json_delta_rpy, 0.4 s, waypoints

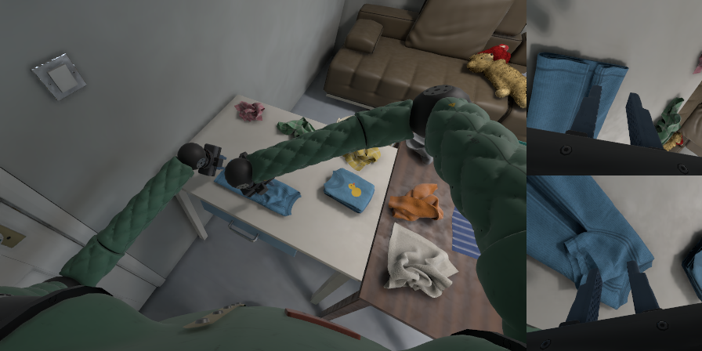R 604 42 854, 38 -36 -85, 46 -72 51, 30. L 714 235 836, 56 -24 -80, 78 -17 60, 30. Base. Head 6 53. Camera 136 11 1562, 59 6 -81, 10 -100 0

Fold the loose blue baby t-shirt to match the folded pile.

{"right": {"position": {"x": 45.3, "y": 5.1, "z": 1.8}, "rotation": {"roll": 14.5, "pitch": 8.9, "yaw": -15.4}, "grip": 0.31}, "left": {"position": {"x": -17.6, "y": 7.9, "z": 2.1}, "rotation": {"roll": -4.1, "pitch": 11.8, "yaw": 14.6}, "grip": 0.31}}
